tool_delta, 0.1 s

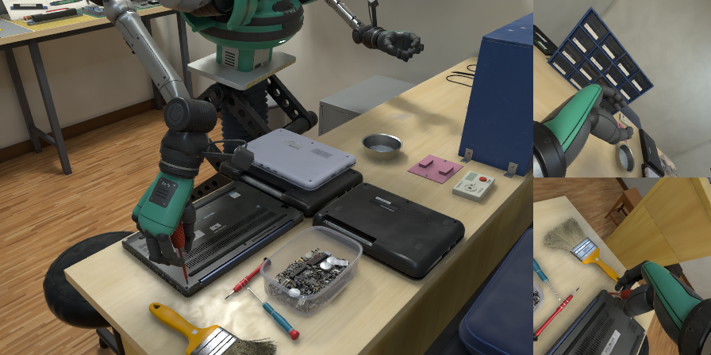R -150 492 595, 4 97 22, -52 21 -83, 10, tips 16 32 124, 24 58 125, 7 56 125, -10 44 56, -22 42 50. L 365 377 1314, -19 2 -98, -98 3 20, 42, tips 15 -18 124, 23 -75 126, 6 -75 125, -10 -40 66, -21 -39 60. Base. Camera 584, -1 51 86, 100 2 0

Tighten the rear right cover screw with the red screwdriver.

R500502499495490449490t501518495i498490497m500495498r500500500l500500500 L500500500500500500501t500500500i500500500m500500500r500500500l500500500
